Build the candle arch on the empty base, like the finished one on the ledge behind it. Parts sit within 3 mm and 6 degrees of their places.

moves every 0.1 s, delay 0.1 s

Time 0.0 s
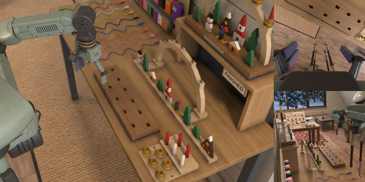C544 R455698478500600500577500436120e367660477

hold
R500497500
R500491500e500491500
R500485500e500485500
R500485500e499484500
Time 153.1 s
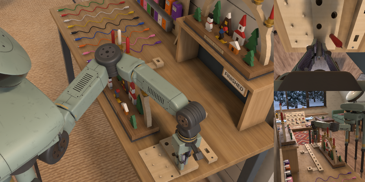C544 R540739409500600500590500543011e474674472

R499473501
R495467509
R489463517500499501500
R484459526
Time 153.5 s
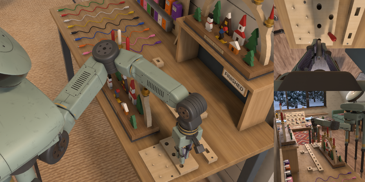C544 R539728411501600500591499543011e472669471

R481458531
R479458535
R478460536
R478461537
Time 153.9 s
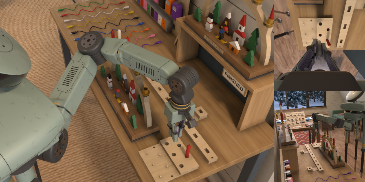C544 R532711422501600500590500543011e459663475

R478463538
R478463540
R477464541
R476465542
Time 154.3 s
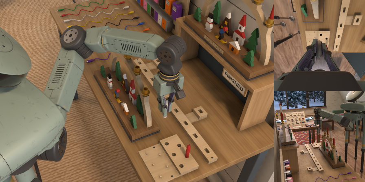C544 R523696438500600500590500543011e445659478

R476467543
R476470543
R476472544e470487496
R476476545e471486494
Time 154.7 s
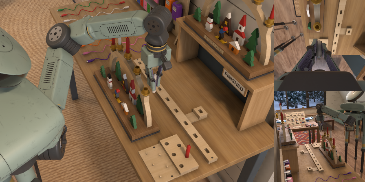C544 R513682455500600500590500543011e433658479

R477480543e476492496
R479488540e480500499
R482496533e483501499
R486504524e486503500
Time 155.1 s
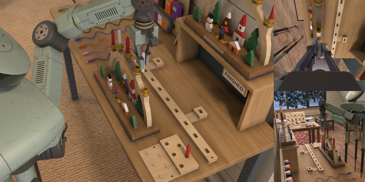C544 R503674473500600500590500543011e423654477

R491508516
hold
R499503503
hold
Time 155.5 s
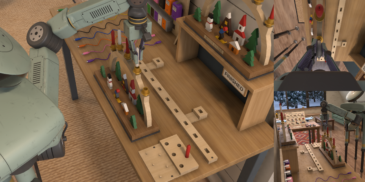C544 R499676480500600500590500543011e418656478

hold
R501501499
R501503499
R500505499
R500505500
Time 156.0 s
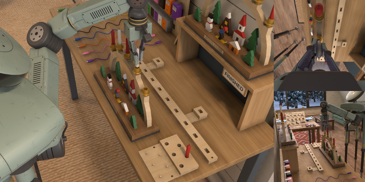C544 R499676480500600500590500543011e418656478

R500505500
R500505500
R500505500
R500505500
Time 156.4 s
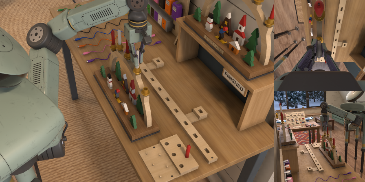C544 R499679480500600500590500543011e418657478

R500506500
R500506500
R500504501
hold
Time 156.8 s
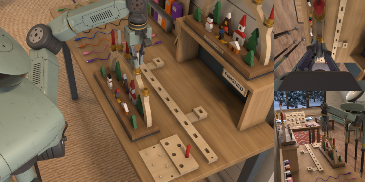C544 R499681480500600500590500543011e417658479

hold
hold
R500500500500500500510
R500500500500500500508
hold
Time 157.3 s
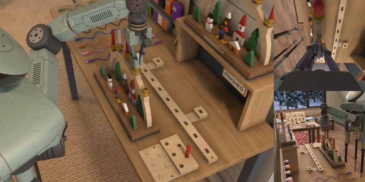C544 R499681480500600500590500543013e417659479

hold
R502500494500500500510
R506499485
R512500474
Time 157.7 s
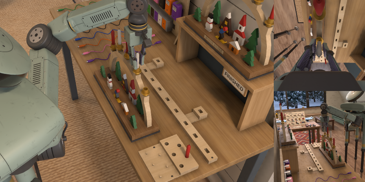C544 R499681479500600500590500543023e417659479

R518504468
R523510463
R526516461
R529521460
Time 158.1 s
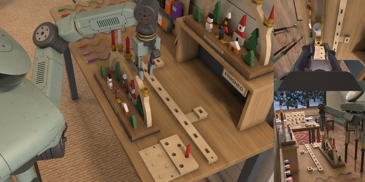C544 R507683465500600500590500543029e423657478

R531525460
R532528460
R533531460
R532532462
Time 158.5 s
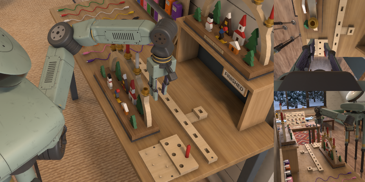C544 R520694449499600500590500543029e436656478

R532532464
R532532464
R532533465
R530532467
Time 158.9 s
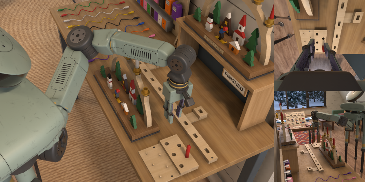C544 R533707434499600500590501543029e452659476

R528529470
R523524475
R519520479
R513513487
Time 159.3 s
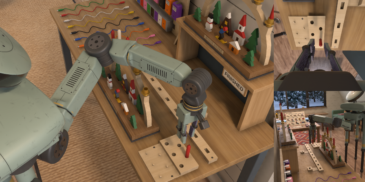C544 R544719422499600500590501543029e467662471

R506506494
hold
hold
hold
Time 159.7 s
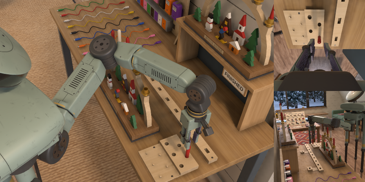C544 R546721420500600500590500543029e471664470

R500512501
R500525501500501500490
R500537501
R500539500
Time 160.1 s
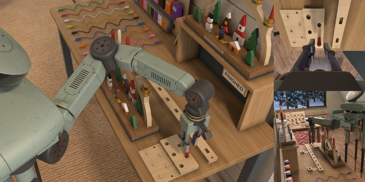C544 R546727420500600500590500543024e471666471

R500533500
R500520500500500499481
R500509500
R500504500
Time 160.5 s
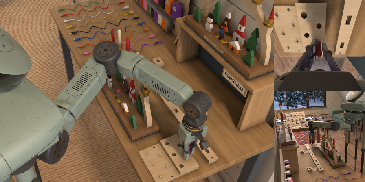C544 R546739420500600500591500543013e472672472

hold
hold
hold
R500501501
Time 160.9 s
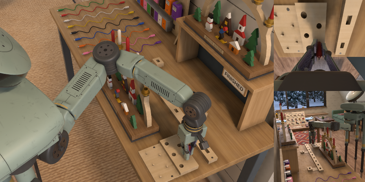C544 R546739420500600500590499543011e472672472

R500495501
R500488501
R500479500
R499473501
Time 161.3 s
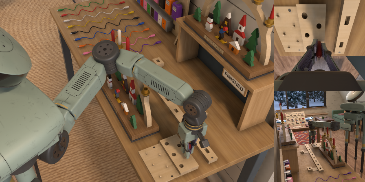C544 R546736420500600500590500543011e472671472

R494467506
R488463513
R481459520
R478458524
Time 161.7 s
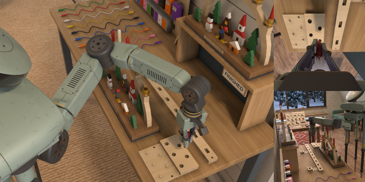C544 R543722424501600500590499543011e468665472

R475457528
R473458530
R471460532
R470462533
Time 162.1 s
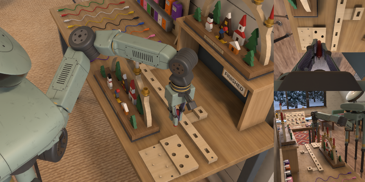C544 R532705435501600500590499543011e454659475

R469464535
R469467535
R469472535
R470478534
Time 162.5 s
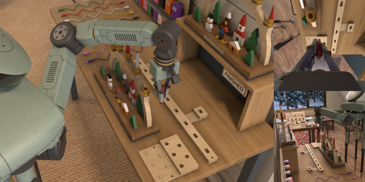C544 R519690449501600500591499543011e439655477

R473487531
R478496526
R484504519
R489508513
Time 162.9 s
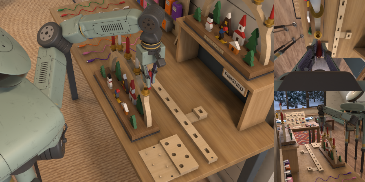C544 R509686461501600500590499543011e427657478

R494506507
hold
hold
hold
R501502499
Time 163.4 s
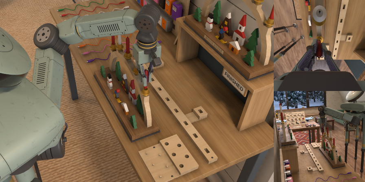C544 R507688463500600500591500543011e423659479

R501504499
R501505499
R500505500
R500505500
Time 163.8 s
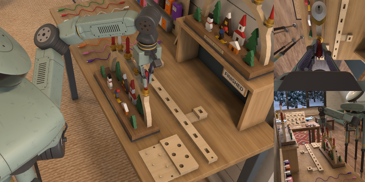C544 R507689463500600500590500543011e424659479

R500505500
R500505500
R500505500
R500505500
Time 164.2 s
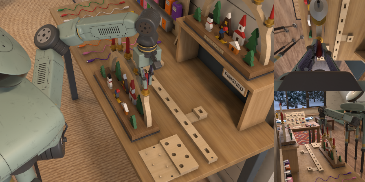C544 R507691463500600500590500543011e423660480

R500505500
R500504500
hold
hold
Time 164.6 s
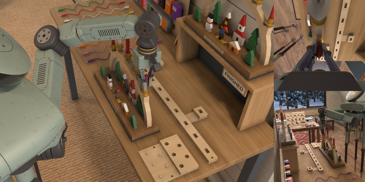C544 R507693463500600500590500543011e423661480

R500500500
hold
R500500500500500500510
R500500500500500500508
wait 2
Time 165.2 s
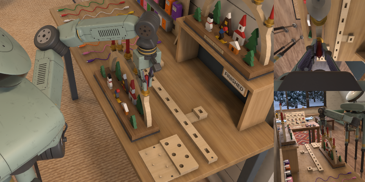C544 R507693463500600500590500543015e423661480

R502499495500500500510
R506497486
R508495475
R505494467
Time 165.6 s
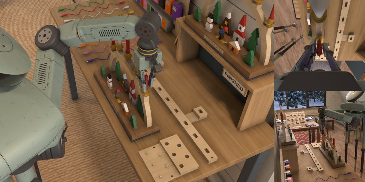C544 R508693461500600500590500543022e424660480

R502493460
R499492454
R496491453
R494492456
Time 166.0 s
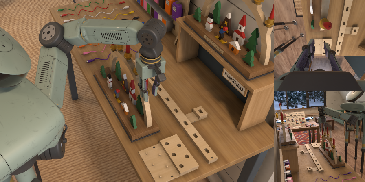C544 R509690445500600501590499543029e429655478

R494493460
R495494466
R496496476e511498498
R498498488
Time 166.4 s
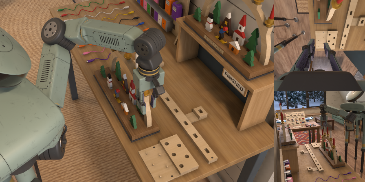C544 R507687428501600501590499543029e433650475

hold
hold
hold
hold
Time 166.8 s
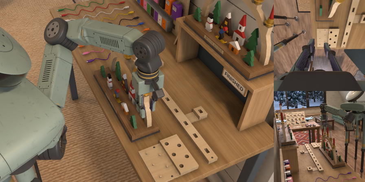C544 R507687425500600500590499543029e435650475

hold
hold
hold
hold
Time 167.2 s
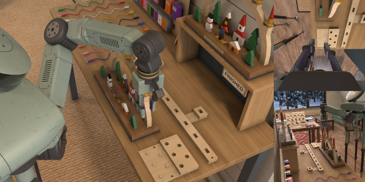C544 R507687425500600500590500543029e435650475

hold
hold
hold
hold
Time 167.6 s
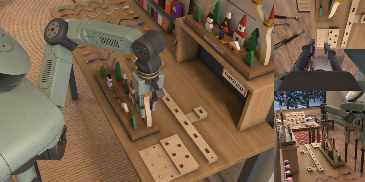C544 R507687425500600500590500543029e435650475

done
